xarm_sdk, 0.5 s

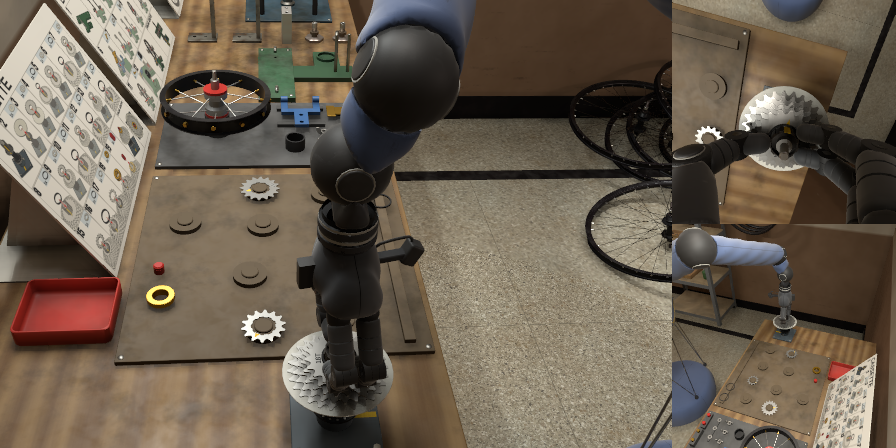R 734 -447 110, 0 0 -100, 50 86 1, 28, tips 0 -27 158, 15 23 160, -15 23 160. Base. Camera 1137 -88 728, -58 -53 -62, -70 71 4
arm.set_servo_cartesian([733.8, -446.7, 110.4, 179.7, 0.1, 149.9])
arm.set_gripper_position(155)
arm.move_thumb(0.0, -27.1, 158.3)
arm.move_index(15.2, 23.4, 159.7)
arm.move_middle(-15.2, 23.0, 159.8)
base.move(0.0, 0.0, 0.0)

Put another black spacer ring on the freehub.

arm.set_servo_cartesian([733.8, -446.8, 110.7, 179.7, -0.1, 149.9])
arm.set_gripper_position(195)
arm.move_thumb(0.0, -31.2, 158.5)
arm.move_index(15.2, 27.4, 159.8)
arm.move_middle(-15.2, 27.0, 159.8)
base.move(-0.1, -0.1, 0.0)
